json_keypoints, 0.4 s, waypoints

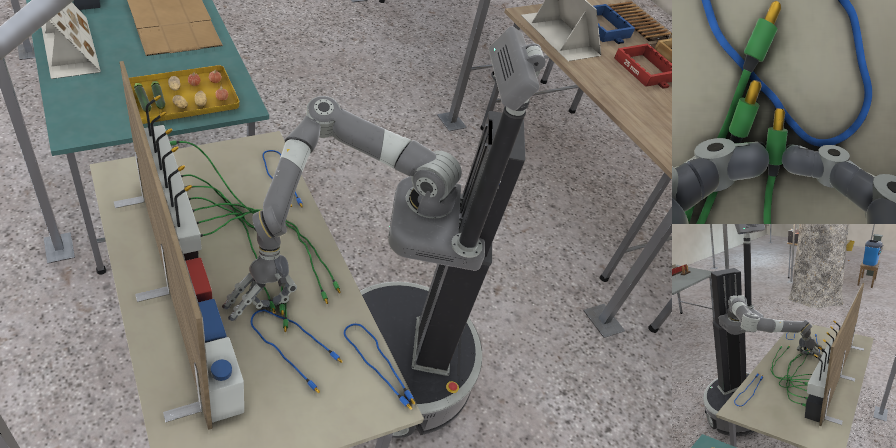R 478 342 807, -9 31 -95, 83 54 10, 9, tips 0 -23 156, 30 123 158, 0 9 159, -30 122 159. Base. Camera 231 1498 2454, 5 -68 -73, -98 -17 9
{"arm": {"points": [488.3, 304.4, 920.7, 465.9, 334.2, 805.7, 490.0, 349.9, 808.7], "thumb": [0.0, -23.4, 156.4], "index": [30.3, 122.9, 158.5], "middle": [0.0, 8.8, 158.9], "ring": [-30.3, 122.0, 158.6]}, "base": [0.0, 0.0, 0.000]}

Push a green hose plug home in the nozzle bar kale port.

{"arm": {"points": [488.1, 304.9, 915.0, 471.2, 337.8, 800.4, 487.8, 348.6, 802.8], "thumb": [0.0, -17.0, 155.5], "index": [30.3, 116.9, 163.1], "middle": [0.0, 2.8, 155.9], "ring": [-30.3, 116.2, 163.6]}}
